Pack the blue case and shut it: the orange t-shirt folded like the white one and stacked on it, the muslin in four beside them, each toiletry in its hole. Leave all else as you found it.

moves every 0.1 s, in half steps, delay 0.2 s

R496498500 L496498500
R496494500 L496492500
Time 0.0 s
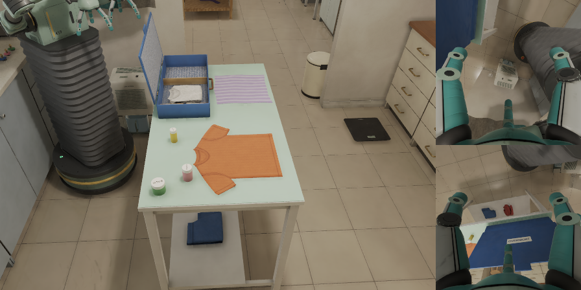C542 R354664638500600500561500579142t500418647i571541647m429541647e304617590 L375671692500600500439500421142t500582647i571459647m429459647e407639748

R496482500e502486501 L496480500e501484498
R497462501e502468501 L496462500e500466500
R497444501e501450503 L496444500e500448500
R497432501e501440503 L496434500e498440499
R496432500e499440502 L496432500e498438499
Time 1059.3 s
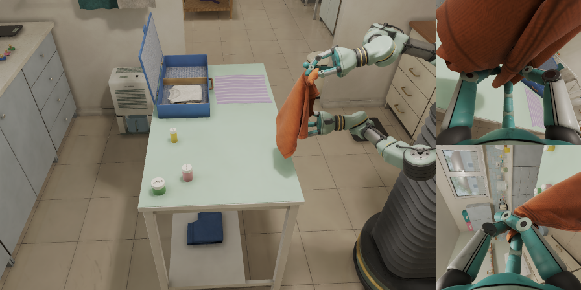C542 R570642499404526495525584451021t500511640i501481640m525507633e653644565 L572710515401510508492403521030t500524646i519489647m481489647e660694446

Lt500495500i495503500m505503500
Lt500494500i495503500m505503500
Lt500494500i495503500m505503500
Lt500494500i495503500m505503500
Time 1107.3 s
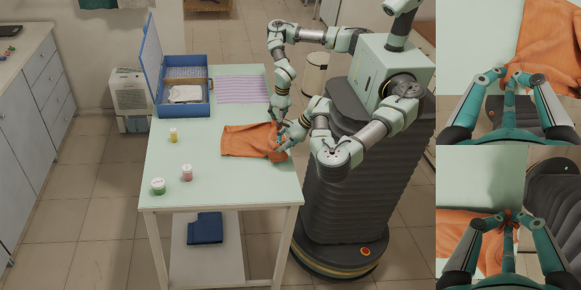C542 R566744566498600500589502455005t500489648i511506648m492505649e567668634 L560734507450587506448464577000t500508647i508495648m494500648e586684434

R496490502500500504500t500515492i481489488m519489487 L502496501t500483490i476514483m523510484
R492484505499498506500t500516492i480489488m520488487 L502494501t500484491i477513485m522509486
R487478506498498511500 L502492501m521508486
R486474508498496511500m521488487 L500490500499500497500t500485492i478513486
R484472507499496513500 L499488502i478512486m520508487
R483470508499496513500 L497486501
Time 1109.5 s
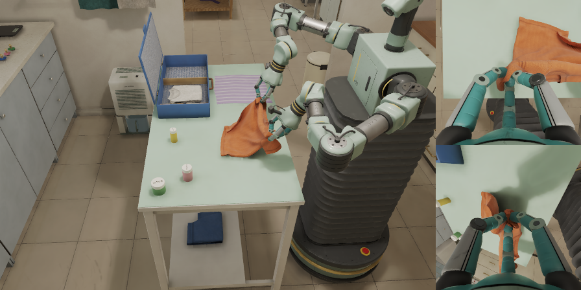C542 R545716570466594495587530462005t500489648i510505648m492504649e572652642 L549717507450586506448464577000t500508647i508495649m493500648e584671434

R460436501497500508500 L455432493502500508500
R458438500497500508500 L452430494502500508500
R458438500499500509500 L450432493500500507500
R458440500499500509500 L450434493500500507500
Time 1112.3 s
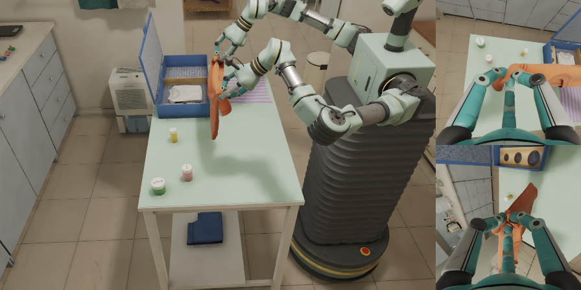C542 R499668569443582492577550461005t500489648i510505648m492504649e570636632 L503668502430571509458450576000t500508647i508495649m493500648e578654443

hold
hold
hold
hold
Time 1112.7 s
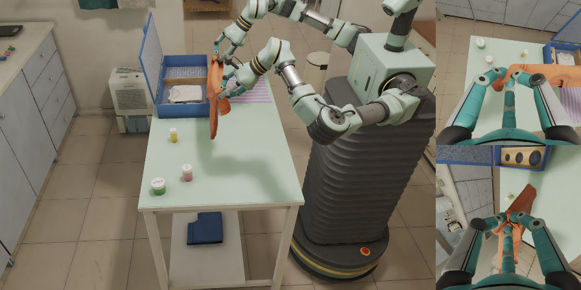C542 R499668569443582492577550460005t500489648i510505648m492504649e570636632 L502667502430571508459450576000t500508647i508495649m493500648e578654443

L503498502
hold
hold
hold
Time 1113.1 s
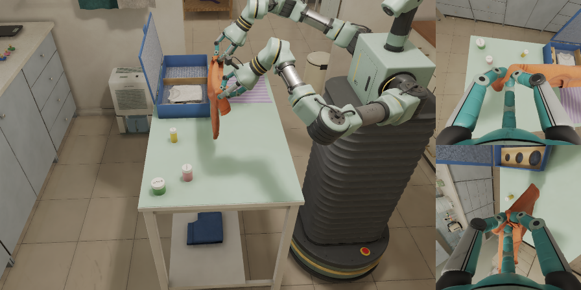C542 R499668569443582492577550460005t500489648i510505648m492504649e570636632 L502667502430571508459450576000t500508647i508495649m493500648e578654443

hold
R502496501
R503496507 L503496495
R503496511 L505496489
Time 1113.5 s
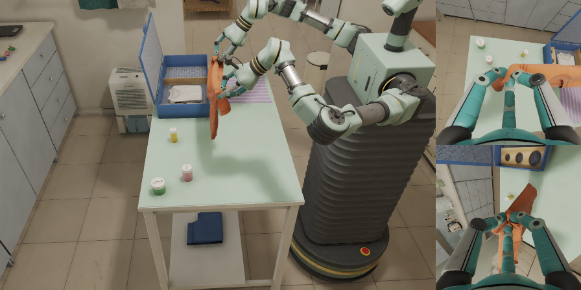C542 R499668570443582492577550460005t500489648i510505648m492504649e570636632 L502668502430571508459450576000t500508647i508495649m493500648e578654443

R503496511
hold
hold
hold
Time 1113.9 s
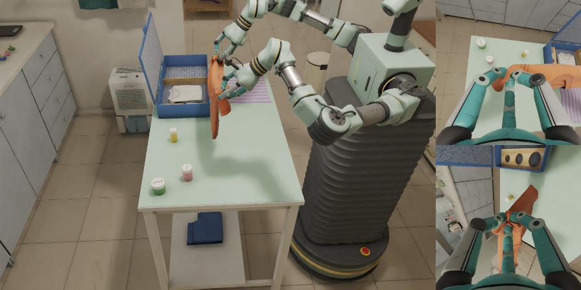C542 R499667571443582492577550460005t500489648i510505648m492504649e571636633 L502668501430571508459450576000t500508647i508495649m493500648e579654442

hold
hold
hold
R503498507 L503496495
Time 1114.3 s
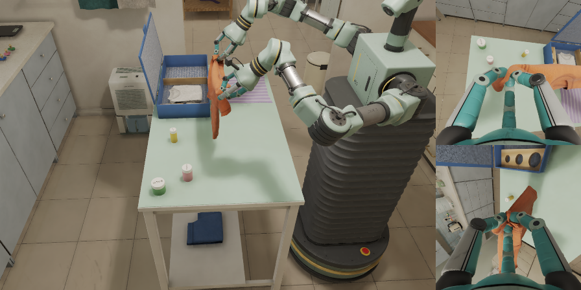C542 R499667571443582492577550460005t500489648i510505648m492504649e571636633 L502668501430571508459450576000t500508647i508495649m493500648e579654442

R503498511 L505496489
R503498511
L504498493
hold
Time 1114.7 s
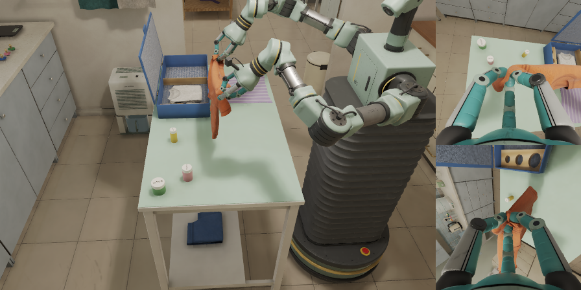C542 R499667572443582492577550460005t500489648i510505648m492504649e571637633 L502667500430571508459450576000t500508647i508495649m493500648e579654442

hold
hold
hold
R503496502
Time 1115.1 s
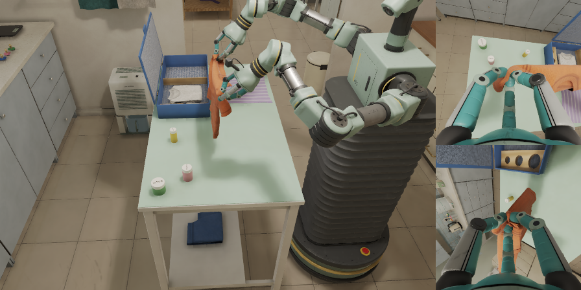C542 R499668572443582492577550461005t500489648i510505648m492504649e571637634 L503668499430571509459450576000t500508647i508495649m493500648e579654441

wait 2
R503496507 L503496495
R503498511 L504496490
R503498511 L503496488
R502498508
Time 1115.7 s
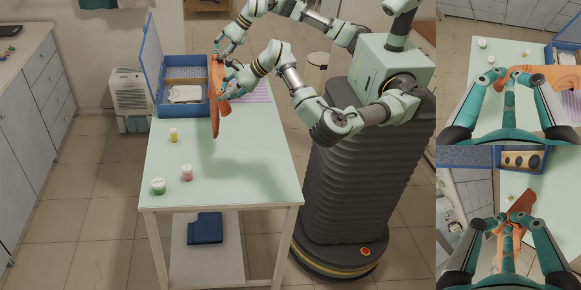C542 R499667573443582492577550460005t500489648i510505648m492504649e571637634 L503668499430571508459450576000t500508647i509495649m493500648e579654441

hold
hold
hold
hold
hold
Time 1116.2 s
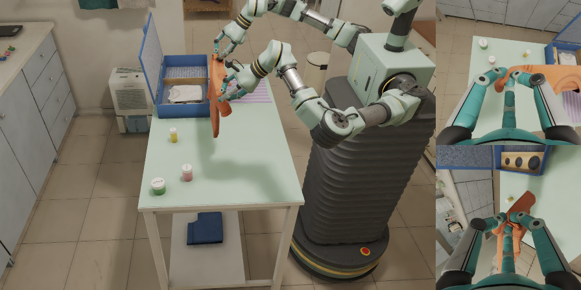C542 R499667574443582491577550461005t500489648i510505648m492504649e572637635 L503668498430571509459450576000t500508647i509495649m494500648e580655440

hold
R502496508 L504498493
R501496513 L505498489
hold
R504498509 L503496492
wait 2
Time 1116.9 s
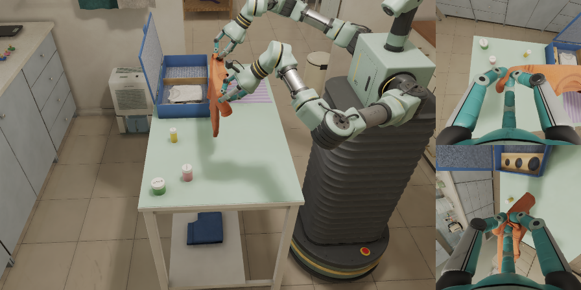C542 R499667575443582491577550461005t500489648i509505648m492504649e572637636 L503668497430571509459450576001t500509647i509495649m494500648e581655439

hold
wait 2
R492496502 L493498496
R483498501 L484498495501498503500
R472498499 L474498496
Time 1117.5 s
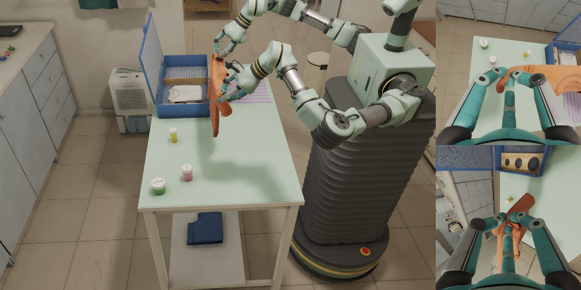C542 R499667575443582491577550461005t500489648i509505648m492504649e572637636 L503668497430571509459450576001t500509647i509496649m494500648e581655439

R468500499 L468500494
R468500499501502503500 L466502493
R467502500 L466502493501500503500
R468504499500502504500 L467504496
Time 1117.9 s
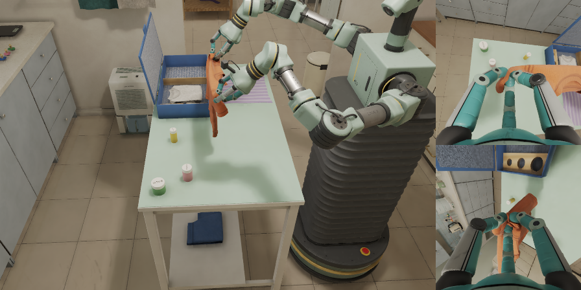C542 R494668575443582491577550461005t500489648i509505648m492504649e571638633 L498668496429570509459449576001t500509647i509496649m494500648e579656441

R467504500 L470504495500500504500
R468506499500500504500 L470506495500498504500
R469508500 L470508495
R474510500500500504500 L473510495500498504500
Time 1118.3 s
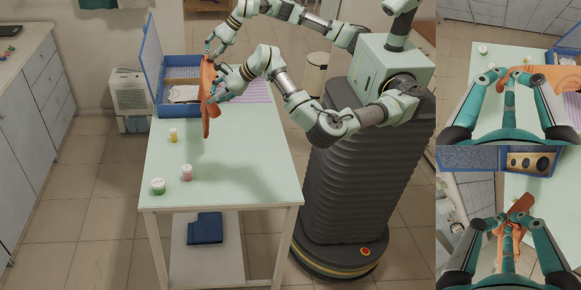C542 R489669574442581491576551460005t500489648i509505648m492504649e569640630 L493669496429569509460449576001t500509647i509496649m494500648e578658443

R477512502 L477512495
R483512501501502506500 L483512497
R488514500 L490514496501500503500
R494520501 L495520497
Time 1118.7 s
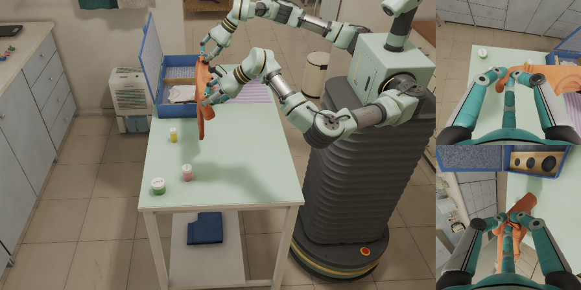C542 R484671574440580491576552460005t500489648i509505648m492504649e567642628 L488671496427568509461448576001t500509647i509496649m494500648e577660445

R499526502500500500500 L499526497
R501536503501500498500 L502536497498498499500
R501542503 L502542497499498497500
R502550504500500496500 L502550497
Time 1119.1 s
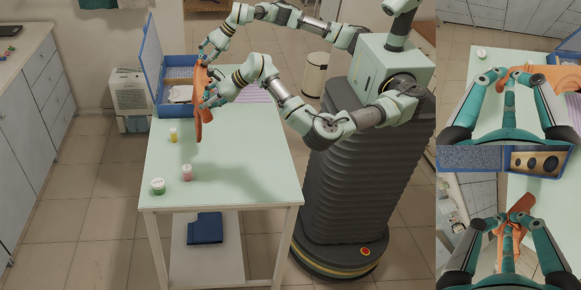C542 R482674573440579491575553460005t500489648i509505648m492504649e566644627 L486674496427567510462448576001t500509647i509496649m494500648e576662445

R502552504 L502552497500498496500
R505550503500502496500 L505550496499500494500
R510548504502502497500 L510548499499500494500
R518544504502502497500 L519544500499500494500
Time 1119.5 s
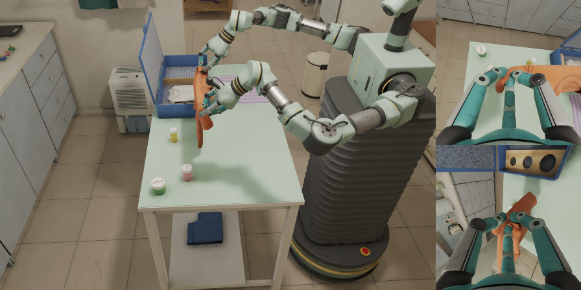C542 R482683573441580491576551460005t500489648i509505648m492504649e566649628 L486682496428569509460448576001t500509647i509496649m494500648e577666445

R527542505501500494500 L529542499499498494500
R536540506501500494500 L538542500499498494500e509530489
R543540506501500494500 L545540500499498494500
R550540507501500494500 L549540500499500494500
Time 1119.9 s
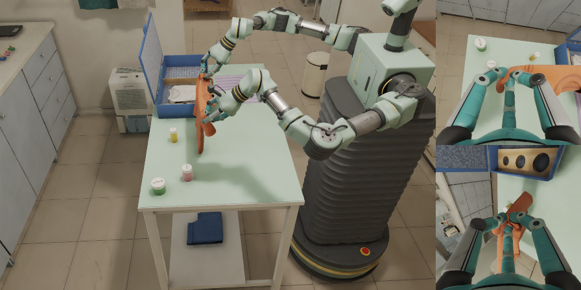C542 R485690573444582492578549461005t500489648i509505648m492504649e566652630 L489690496430571509459450576001t500509647i509496649m494500648e577670444

R552540507501502494500 L552540500499500494500
R552540507501502494500 L554540501500500493500
R551538506501502494500 L552540500500498493500
R551538506503500492500 L552538500498498492500
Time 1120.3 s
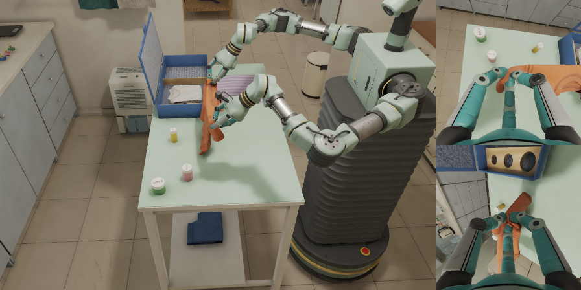C542 R493697574446584492579547461005t500489648i509505648m492504649e567655634 L497697496432573509458452577001t500509647i509496649m494500648e580674440

R551536506501500491500 L551536501498498492500
R552538507501500491500 L554536501499500490500
R552536507501500491500 L554536501499500490500
R555536506504500490500 L556534502499500490500
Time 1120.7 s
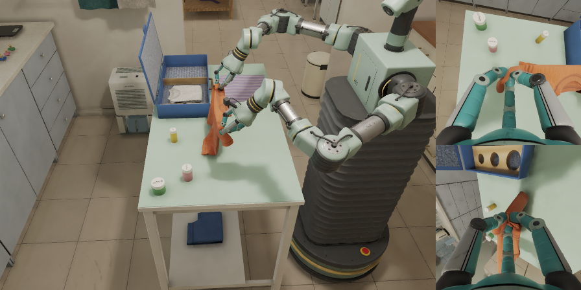C542 R500703574450586492581544461005t500489648i510505648m492504649e569657637 L504703497435576508455454577001t500509647i509496649m494500648e582676437

R555534506504502490500 L557532500499498490500
R555532506504502490500 L557532500499498490500
R555532506501502491500 L556534502499498490500
R555532506501500491500 L556532502498500492500m519507488
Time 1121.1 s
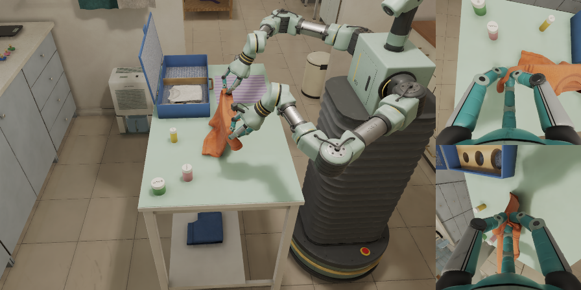C542 R509709575454588493583540461005t500490648i510505648m492504649e570658640 L513709497439579508453456577001t500509647i509496649m494500648e585678434

R555532506501500491500 L556532502498500492500
R555532506503500492500 L556532502498500492500
R553532505503500492500 L554530501498500492500
R553530505503500492500 L552530500499498490500
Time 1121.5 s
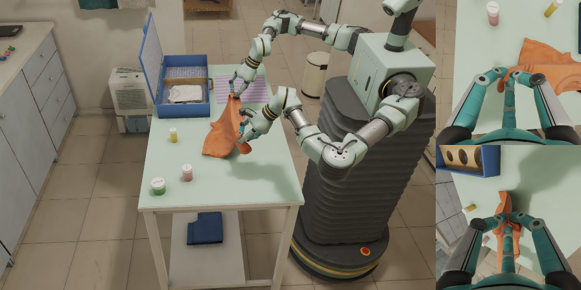C542 R518715575458591493585536462005t500490648i510505648m492504649e571660643 L522715498443582507451459577001t500509647i509496649m494500648e587679432

R551530506502500489500 L552530500499498490500
R549528505502502489500 L549530500497498489500
R548528506502502489500 L548528502497500489500
R546526505504500490500 L548528502497500489500
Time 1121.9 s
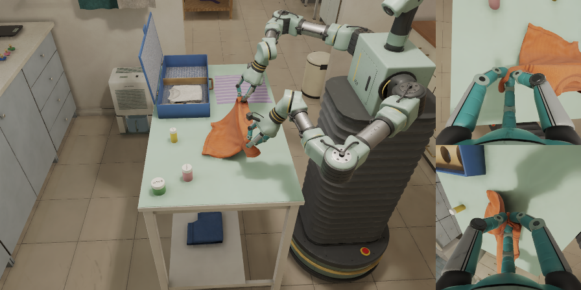C542 R526720576462592494587533462005t500490648i510505648m492504649e572661645 L530720498447584507449462577001t500509647i509496649m494500648e588680430

R546526505504500490500 L547526501499500490500
R546526505504500490500 L547524501499498490500
R545526504501500491500 L545524500499498490500
R542524505501500491500 L544524501498500492500
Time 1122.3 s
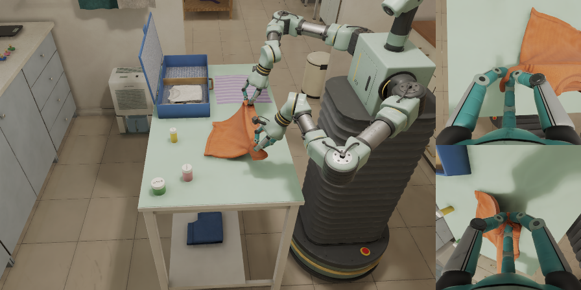C542 R533725576467594495588529462004t500490648i510505648m492504649e573662646 L537725499452587506448465578001t500509647i509496649m494500648e589681429

R542522505501502491500 L542522500498500492500e506516499
R539520505503502492500 L539520501498500492500
R537520504503500492500 L538520500498498492500
R536520503503500492500m521488486 L538520500500498493500
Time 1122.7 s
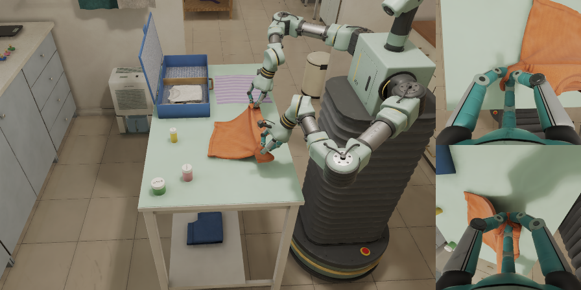C542 R540729576472596495589524462004t500490648i510505648m492504649e573664647 L544729499456589506446468578001t500509647i509496649m494500648e590682429

R536518503 L536518499500500493500
R533518504501500494500 L533516500500500493500
R532516506501500494500 L533516500499500494500
R530516505501500494500 L531514500499498494500
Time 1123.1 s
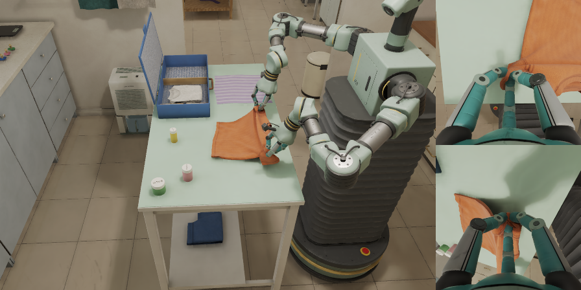C542 R545732577476597496590521462004t500490648i510505648m492504649e573665647 L549732499459591506445471578001t500509647i509496649m494500648e591684428

R527514505 L528514501499498494500
R520508503502502497500
R512504503 L513504499
L506500499498500499500
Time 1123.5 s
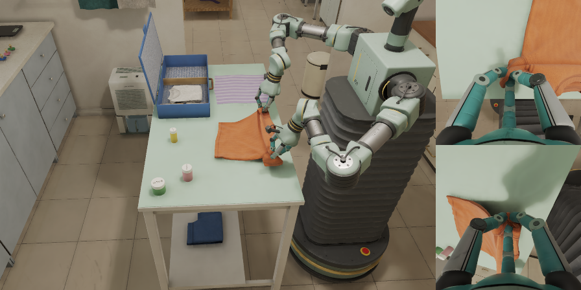C542 R550735577478598497591519463004t500490648i510505648m492504649e574666647 L554735499462592505444472578001t500509647i509496649m494500648e592685428

R503498502500500500500
R502498501
hold
L504498498
R502500501501500498500 L504502498
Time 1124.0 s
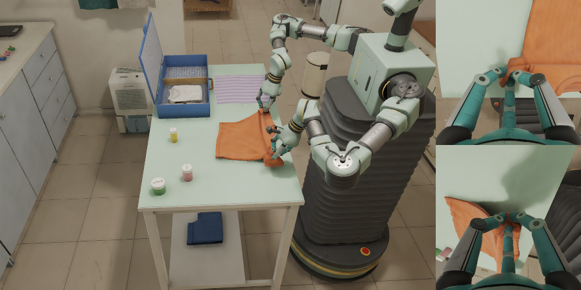C542 R551735577479598497591518462004t500490648i510505648m492504649e574666647 L554735499463593505444473578001t500509647i509496649m494500648e591685428

R503506502502500497500 L506508499500500496500
R506516501501500494500 L507516500500500493500
R508522503502500489500 L507522500499500490500
R508528503503500488500 L510526499497500489500
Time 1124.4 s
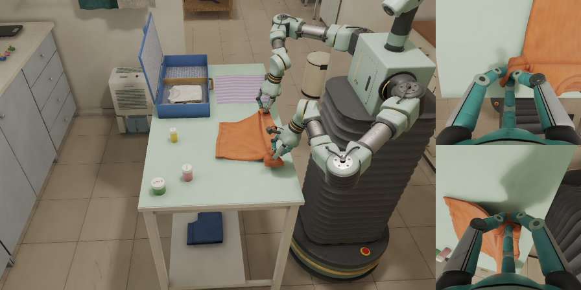C542 R551736577480598497591517463004t500490648i510505648m492504649e574667647 L555736499464593505443474578001t500509647i509496649m493500648e592685428

R510530504503500488500 L510530499497498486500
R511532502503500488500 L510530499497498486500
R511532502503500488500 L510532499497498486500
R508528503503500488500 L510528499499500487500
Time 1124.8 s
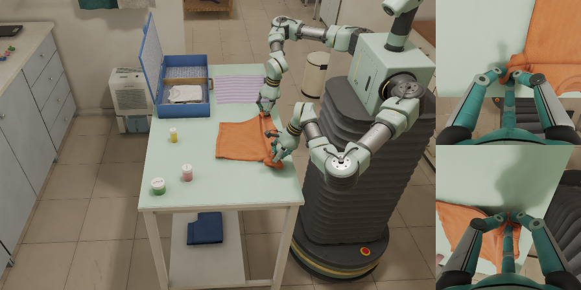C542 R552741577487599498592512463004t500490648i510505648m492504649e573669646 L556741499470595504442478578001t500509647i508496649m493500648e591687429

R508526503502500489500 L510526499499500490500
R506518501501502491500 L508518498498500492500
L506510499499500494500
hold
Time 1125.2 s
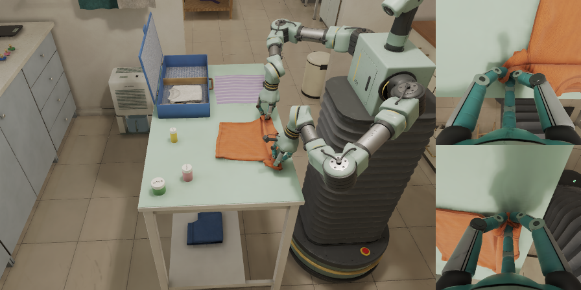C542 R553746577493600499593506463004t500490648i510506648m492504649e573672645 L557746500476597503441483579001t500509647i508496649m493500648e591689430

hold
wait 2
R503500502502500501500
hold
hold
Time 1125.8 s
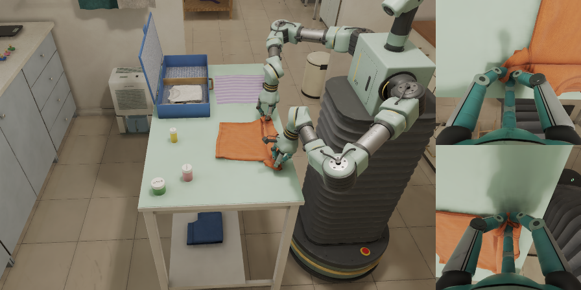C542 R553747577495600499593504462004t500490648i510506648m492504649e572673645 L558747500478597503440484579001t500509647i508496649m493500648e591689431

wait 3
R501498503t500514492i482490488m519489487 Lt500487493i481511488m518506489
Rt500502496i494496494m507496493 Lt500499497i493503494m505499495
Rt500483499i512507498m487508498 Lt500517499i513492498m485487499
Rt500473499i523513498m476514498 Lt500524499i524485498m475482499
Rt500474500i524514500m475515499 Lt500527500i525484499m472481501
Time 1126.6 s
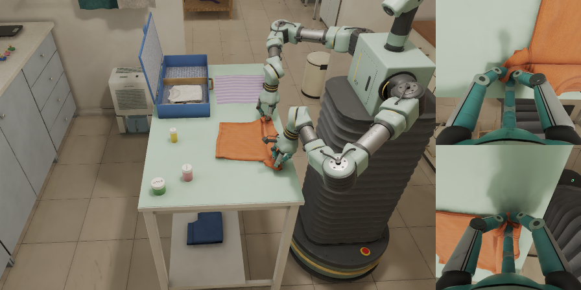C542 R553747577494600499593505463005t500489647i510506648m491505648e572673645 L558747500478597503440484579001t500510647i509496648m494501647e591689431

Rt500486500i515509501m484510500 Lt500516500i516490500m483489501
Rt500496500i506504500m494504500 Lt500506500i506496500m493495500
Ri501501500 Li501500500m499499500
Rt500501500
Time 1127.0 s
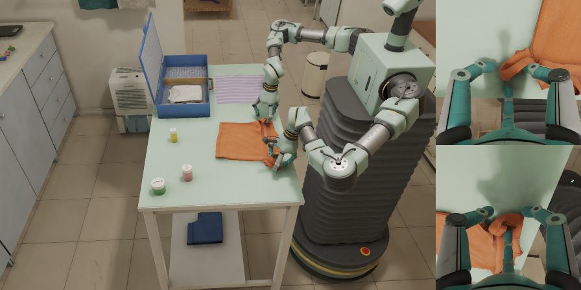C542 R553747577494600499593505462059t500462646i532518647m468518646e572673645 L558747499478597503440484579058t500538647i532481646m468482647e591689431

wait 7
L503496499
R503496502
hold
hold
R502496501 L503496499
R502496501
hold
R502496501 L501496498
